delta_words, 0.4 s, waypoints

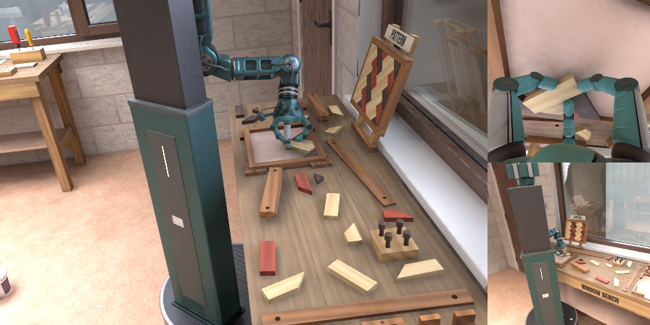R 89 655 1286, 2 100 2, 20 -2 98, 35, tips 0 -29 137, 20 11 136, -22 13 137. Base. Camera 1479, -5 48 88, 100 10 0

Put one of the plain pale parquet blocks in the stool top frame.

R right 1 tipaway 0 open 9t500495501i506503500m495503500 B500500500
